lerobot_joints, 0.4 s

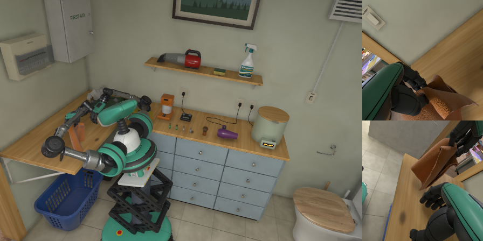R joints 114 75 -65 125 124 -80 -18, 388 -169 1024, 0 0 -100, 26 96 0, 56, tips 15 12 124, 21 82 125, 4 82 125, -13 83 121, -28 85 110. L joints 138 35 -78 120 83 -102 87, 443 38 1087, 14 1 -99, -99 -7 -14, 5, tips 17 -41 122, 21 -62 126, 4 -61 126, -13 -55 122, -28 -55 109. Torso joints 139. Base. Camera -540 1129 2011, 20 -83 -52, -95 -30 10
{"right_j1.pos": 113.7, "right_j2.pos": 75.4, "right_j3.pos": -65.0, "right_j4.pos": 124.8, "right_j5.pos": 123.9, "right_j6.pos": -80.0, "right_j7.pos": -18.3, "right_grip.pos": 58, "right_thumb_x.pos": 15.0, "right_thumb_y.pos": 11.5, "right_thumb_z.pos": 124.5, "right_index_x.pos": 21.1, "right_index_y.pos": 82.3, "right_index_z.pos": 125.4, "right_middle_x.pos": 3.6, "right_middle_y.pos": 81.9, "right_middle_z.pos": 125.5, "right_ring_x.pos": -12.7, "right_ring_y.pos": 82.8, "right_ring_z.pos": 121.4, "right_little_x.pos": -27.9, "right_little_y.pos": 84.6, "right_little_z.pos": 109.6, "left_j1.pos": 138.1, "left_j2.pos": 34.5, "left_j3.pos": -78.3, "left_j4.pos": 119.9, "left_j5.pos": 83.0, "left_j6.pos": -102.0, "left_j7.pos": 86.6, "left_grip.pos": 6, "left_thumb_x.pos": 17.1, "left_thumb_y.pos": -41.0, "left_thumb_z.pos": 122.3, "left_index_x.pos": 21.5, "left_index_y.pos": -62.0, "left_index_z.pos": 126.2, "left_middle_x.pos": 3.9, "left_middle_y.pos": -60.9, "left_middle_z.pos": 126.0, "left_ring_x.pos": -12.8, "left_ring_y.pos": -54.6, "left_ring_z.pos": 122.1, "left_little_x.pos": -27.8, "left_little_y.pos": -55.3, "left_little_z.pos": 109.2, "t1.pos": 138.6, "forward.pos": 0.0, "left.pos": 0.0, "turn_left.pos": 0.0}

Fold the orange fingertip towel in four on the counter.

{"right_j1.pos": 113.5, "right_j2.pos": 75.5, "right_j3.pos": -65.1, "right_j4.pos": 124.4, "right_j5.pos": 123.9, "right_j6.pos": -80.0, "right_j7.pos": -18.7, "right_grip.pos": 58, "right_thumb_x.pos": 15.1, "right_thumb_y.pos": 10.8, "right_thumb_z.pos": 124.4, "right_index_x.pos": 21.0, "right_index_y.pos": 82.6, "right_index_z.pos": 125.4, "right_middle_x.pos": 3.6, "right_middle_y.pos": 82.1, "right_middle_z.pos": 125.5, "right_ring_x.pos": -12.7, "right_ring_y.pos": 82.6, "right_ring_z.pos": 121.4, "right_little_x.pos": -27.8, "right_little_y.pos": 84.6, "right_little_z.pos": 109.6, "left_j1.pos": 138.0, "left_j2.pos": 34.1, "left_j3.pos": -78.5, "left_j4.pos": 119.4, "left_j5.pos": 82.7, "left_j6.pos": -101.9, "left_j7.pos": 86.4, "left_grip.pos": 0, "left_thumb_x.pos": 18.4, "left_thumb_y.pos": -65.0, "left_thumb_z.pos": 110.6, "left_index_x.pos": 20.0, "left_index_y.pos": -42.9, "left_index_z.pos": 118.7, "left_middle_x.pos": 4.4, "left_middle_y.pos": -50.5, "left_middle_z.pos": 121.2, "left_ring_x.pos": -13.0, "left_ring_y.pos": -54.2, "left_ring_z.pos": 121.5, "left_little_x.pos": -27.8, "left_little_y.pos": -55.3, "left_little_z.pos": 109.2, "t1.pos": 138.6, "forward.pos": 3.6, "left.pos": -1.3, "turn_left.pos": -0.5}
